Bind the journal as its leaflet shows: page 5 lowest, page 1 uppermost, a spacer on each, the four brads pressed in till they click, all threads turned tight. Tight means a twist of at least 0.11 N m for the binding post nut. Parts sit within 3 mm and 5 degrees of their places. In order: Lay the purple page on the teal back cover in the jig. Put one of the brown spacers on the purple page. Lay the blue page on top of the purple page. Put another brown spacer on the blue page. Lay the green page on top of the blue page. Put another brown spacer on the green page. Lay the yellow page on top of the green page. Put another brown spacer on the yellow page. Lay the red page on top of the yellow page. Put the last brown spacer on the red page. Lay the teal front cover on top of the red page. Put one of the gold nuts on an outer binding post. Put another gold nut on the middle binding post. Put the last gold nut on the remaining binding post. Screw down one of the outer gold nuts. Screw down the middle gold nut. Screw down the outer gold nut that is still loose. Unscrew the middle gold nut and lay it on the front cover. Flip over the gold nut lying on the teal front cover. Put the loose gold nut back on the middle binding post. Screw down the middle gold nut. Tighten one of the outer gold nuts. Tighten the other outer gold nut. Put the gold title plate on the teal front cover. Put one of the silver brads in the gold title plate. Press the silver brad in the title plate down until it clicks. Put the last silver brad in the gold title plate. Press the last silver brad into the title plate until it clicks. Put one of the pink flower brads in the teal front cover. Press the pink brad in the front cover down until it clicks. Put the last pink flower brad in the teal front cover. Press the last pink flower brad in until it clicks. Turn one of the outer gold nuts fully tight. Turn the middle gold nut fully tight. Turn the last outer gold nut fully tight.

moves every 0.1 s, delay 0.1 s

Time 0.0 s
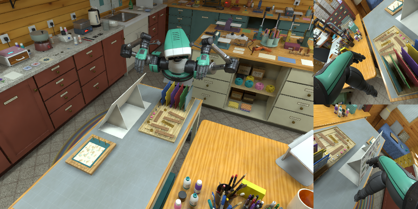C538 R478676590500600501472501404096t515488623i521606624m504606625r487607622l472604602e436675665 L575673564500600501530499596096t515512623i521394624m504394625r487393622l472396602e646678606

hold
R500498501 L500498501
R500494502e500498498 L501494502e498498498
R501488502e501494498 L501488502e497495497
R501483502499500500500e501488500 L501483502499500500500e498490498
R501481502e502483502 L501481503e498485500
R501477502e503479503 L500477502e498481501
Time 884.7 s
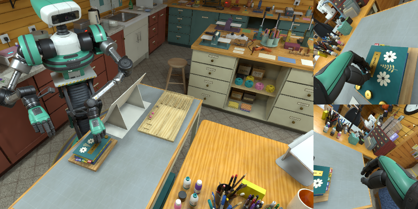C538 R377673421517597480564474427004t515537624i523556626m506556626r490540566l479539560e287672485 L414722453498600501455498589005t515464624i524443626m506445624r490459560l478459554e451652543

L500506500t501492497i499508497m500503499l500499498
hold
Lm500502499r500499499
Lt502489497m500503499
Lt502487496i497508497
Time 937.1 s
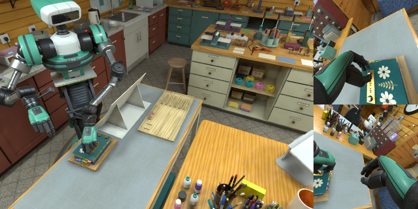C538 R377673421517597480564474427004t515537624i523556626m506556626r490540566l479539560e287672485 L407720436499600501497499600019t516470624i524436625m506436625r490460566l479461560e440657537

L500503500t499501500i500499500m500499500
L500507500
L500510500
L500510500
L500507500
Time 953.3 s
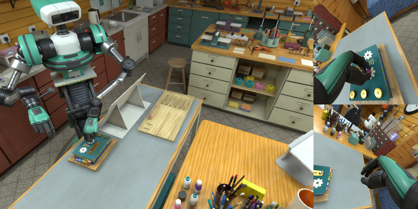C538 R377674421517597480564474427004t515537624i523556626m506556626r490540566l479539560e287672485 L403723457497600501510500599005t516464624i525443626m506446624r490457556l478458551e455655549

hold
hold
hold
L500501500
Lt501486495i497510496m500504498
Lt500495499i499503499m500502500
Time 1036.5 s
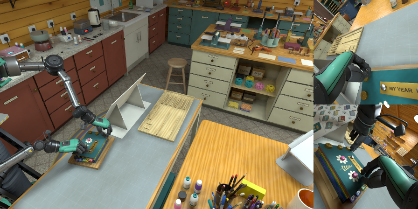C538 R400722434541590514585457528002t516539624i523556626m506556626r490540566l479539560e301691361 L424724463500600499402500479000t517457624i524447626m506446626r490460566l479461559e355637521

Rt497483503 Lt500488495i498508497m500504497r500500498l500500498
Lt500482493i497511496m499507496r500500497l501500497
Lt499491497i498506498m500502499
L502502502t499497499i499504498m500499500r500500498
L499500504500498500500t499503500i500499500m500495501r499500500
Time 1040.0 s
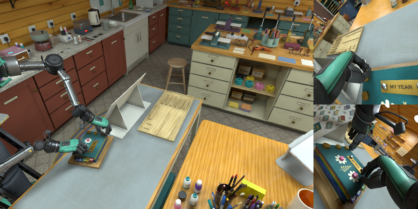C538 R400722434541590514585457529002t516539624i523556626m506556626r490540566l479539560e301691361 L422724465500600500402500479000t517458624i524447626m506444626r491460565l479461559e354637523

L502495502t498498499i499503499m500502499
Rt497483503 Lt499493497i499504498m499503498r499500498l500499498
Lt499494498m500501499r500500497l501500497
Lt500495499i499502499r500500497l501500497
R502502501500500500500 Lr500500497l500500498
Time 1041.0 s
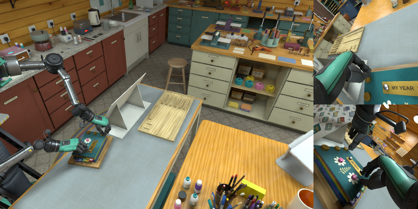C538 R400721435542590515585456528008t514533626i523556626m506556626r490540566l479539560e301691361 L422722465500600500402500479000t515459624i523451625m506448624r490459561l479460556e354636524

Rt499493501 L502495500t500500499i501496500m500498500r500500501l500500501
Rt499494501 L502493501500494500500t500503500i501493501m500497501r500500502l500500502
Rt499495501 L502495501500477500500t500510500i501491499m500491501r499500503l500500503
Rt500496501 L501500500499461500500t500515500i502483501m500486501l500500502e513506472
Rt500497501 L501502499499453500500t500513500i501481500m500488500r500500502
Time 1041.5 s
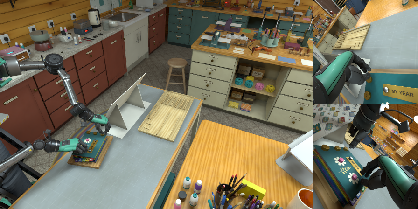C538 R400721435541590515585456528008t514533625i523556626m506556626r490540566l479539560e301691361 L422719465500600500406500467002t515462624i523447626m506444625r490459563l479460558e355636522

Rt500497501 L502502500500452500500i500488500l500501501
Rt500498501 L501503500500453501500i499497499e512511457
L501503501500453501500r500501501
Rt501498500 L501503501500452500500
Rt501498500 L497503502500459500500
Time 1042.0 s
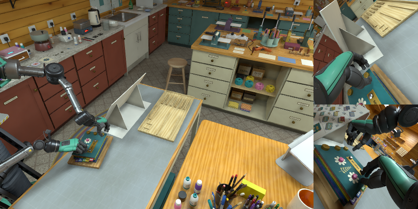C538 R400721434541590514585456528006t514536625i523556626m506556626r490540566l479539560e301691361 L422719465500600499466500406029t515475624i524432625m507432625r490460566l478461559e361642504

Rt501498500 L489503506500476500500
Rt501498500 L486503509
Rt500498500 L490503508
Rt500499501
hold
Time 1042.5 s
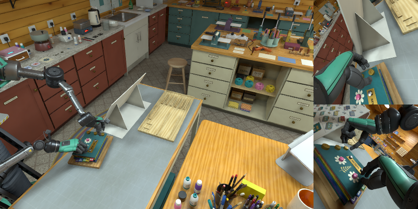C538 R400722434541590514585456529004t515537624i523556626m506556626r490540566l479539560e301691361 L417720467501600500495500400029t515475624i524432625m507432625r490460566l478461559e361645501

Rt501499501
hold
L504505501500501501500
Rt500498500 L507509501500502501500
L506512501
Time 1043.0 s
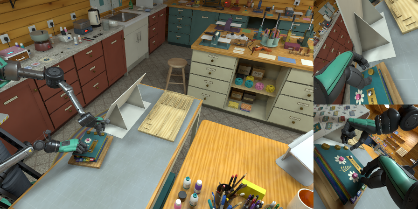C538 R400722434541590514585456529003t515538625i523556626m506556626r490540566l479539560e301691361 L418720467500600500494500400029t515475624i524432625m507432625r490460566l478461559e361645500

L504512500
L502509500e501499495
L502506501
hold
Lt500499500i500501500m500501500
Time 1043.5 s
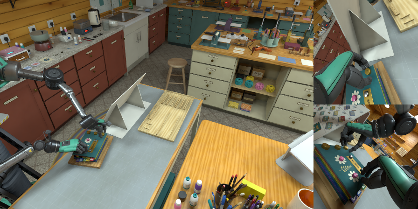C538 R400722434541590514585456528003t515538624i523556626m506556626r490540566l479539560e301691361 L419724467500600500493500400029t515475624i524432625m507432625r490460566l478461559e361646498

Lt500495500i500505500m500505500
hold
Lt500496500i500505500m500505500
Lt500496500i500505500m499500500
Li500501500m500499500
Lt500497500
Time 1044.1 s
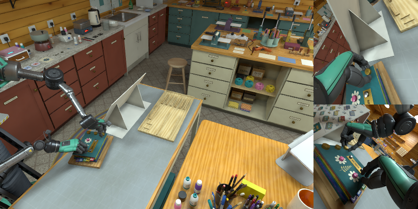C538 R400722434541590514585456528003t515538624i523556626m506556626r490540566l479539560e301691361 L419724467500600500493500400019t515471624i524437626m507436625r490460566l478461559e361646498

Lt500496500
Lt500496500
Lt500498500
Lt501495498i499505498m500504498r500500499
Lt501488495i498509497m499507497r500500497l501499497
Rt501497501 Lt502481493i498512496m499510496
Lr500500497
Lr500500497l500500498
Ll500500498
Lr500500497l500499498
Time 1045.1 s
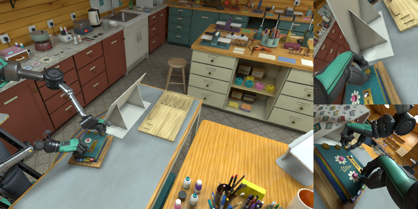C538 R400722434541590514585456528003t515538624i523556626m506556626r490540566l479539560e301691361 L419724467500600500493500400013t515465624i524438625m506437624r490460562l479460556e361646498

Lt502484494i498510497m500507498r500500497l501499498
Rt500497501 Lt502487496i499508498m500505499l500499498
Lm500506498r500499498l500499498
L500501501l500500498
hold
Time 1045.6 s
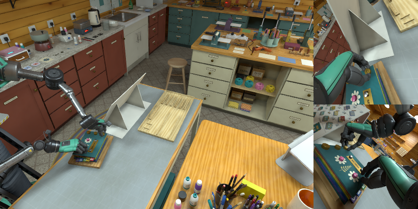C538 R400722434541590514585456528003t515538624i523556626m506556626r490540566l479539560e301691361 L419724467500600500493500400013t515465624i524438625m506437625r490460558l478459553e361646498

Lr499499499l500500499
hold
hold
R501503500 L504501498500502501500t501487495i498509497r500499499
R501503499 L506501495500505501500
R501503498 L508501492500506500500
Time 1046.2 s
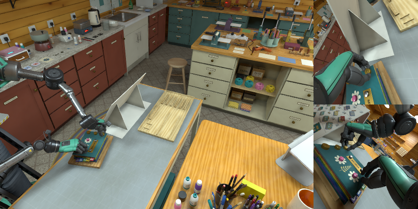C538 R400722434541590514585456529003t515538624i523556626m506556626r490540566l479539560e301691361 L419724467499600500492500400013t515465624i524438625m506437625r490458556l478459551e361646498

R500503498 L508501491500506500500t501486495r500499499
L509501491500507500500t502485495i498511497m500509497
R501503498 L509501490500507500500t503484494i498512496m500512495
R501503498t500496501 L509501489499507500500t503484494m500515494
R501503498 L509502489499506500500t503485494
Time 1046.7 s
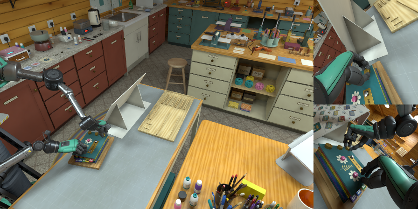C538 R400722433541590514585456529003t515539624i523556626m506556626r490540566l479539560e300691360 L421723464499600501481501402009t514461622i524440625m505434626r490457556l478459551e361646495

R500503498 L508503489499506500500t503487494m501514494
L508504488499506500500t502491497i499500500m501512496
L506506490499505500500t502495498i499500500r500500501
Lt502496499i499502499
Lt502495498i499504499m501512496
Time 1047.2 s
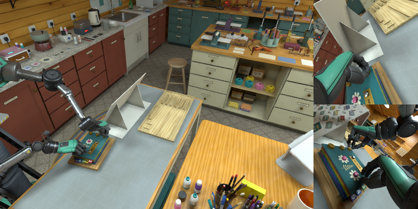C538 R399722433541590514585456529003t515538624i523556626m506556626r490540566l479539560e300691360 L423723462499600502474501403000t515453620i523444623m505434625r490457556l478459551e362645493

L503506494
Lt502493497i499505498m500513495
Lr500500499
hold
hold
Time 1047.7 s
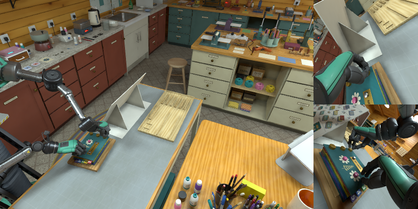C538 R399722432541590514585456528004t514537624i523556626m506556626r490540566l479539560e300691359 L424723461500600501473501404000t515452620i522445623m506436625r490457556l478459551e362646492

Rt502497501 Lm500511496
hold
Rt502498501
hold
hold
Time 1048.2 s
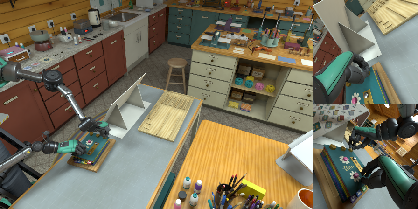C538 R399722432541590514585456528004t514537625i523556626m506556626r490540566l479539560e300691359 L424723460500600501473501404000t515452619i522445623m506437625r490457556l478459551e362645492

Rt502498500
Rt503498500 L500505499
R502505501 L499502502t502499499i500503499m500508497r500501502l500501501
R502505501 L499499505t501510503i501496501m500502499r500501503l501501503
R502506501 L499497505499498501500t500522505i501488502m500494501r500502508l501502507
R502507501 L499495503499496500500i501487502m500491501r500501505l501501505
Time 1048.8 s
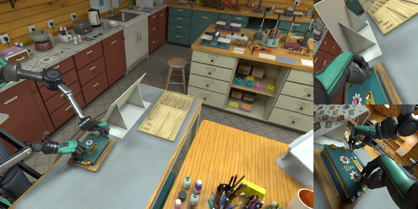C538 R399722432541590514585456528003t516539624i523556626m506556626r490540566l479539560e300691359 L424722461500600500472500404001t515457621i523443624m506440624r490458558l478460553e362645494

Rt501497501 L499497504500492500500t500514502
L499499505500490500500r500500502l500500502
L500502504500492501500t500502500
Rt500495502 Lr500500502l500500502
Lr500500502
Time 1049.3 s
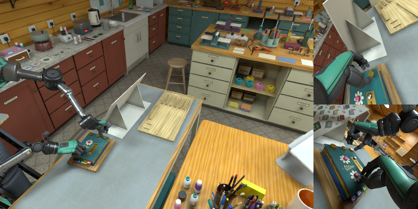C538 R399722432541590514585456528001t516540623i523556626m506556626r490540566l479539560e299691359 L422720462500600500484500401029t515475624i524431625m506431625r490459564l479461559e362645494

hold
hold
Rt500494502
hold
Rt500493502 L503503501
hold
hold
Rt499492501
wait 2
Rt499492502 L502506498
L502509496
L502512496
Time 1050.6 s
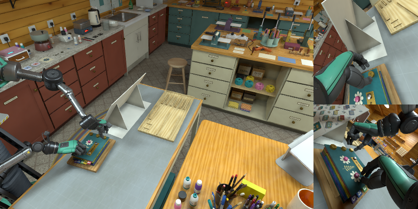C538 R399722432541590515585456528002t515539624i523556626m506556626r490540566l479539560e299691359 L422721462499600500485500401029t515475624i524431625m506431625r490459566l478461559e362645494

L502512499
L502509501
hold
Rt500492502 L502503501
Lt500497500i500503500m500502500
